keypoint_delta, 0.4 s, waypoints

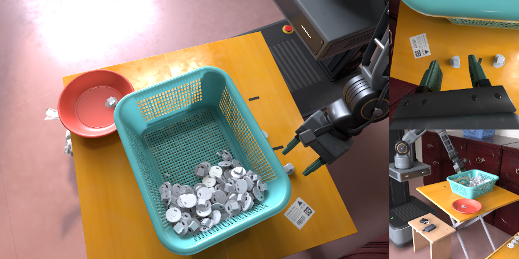R 241 615 190, -44 82 -37, -64 0 77, 52. Camera 683, 1 92 39, 100 -1 0

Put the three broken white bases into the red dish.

R489539491474499531525499470
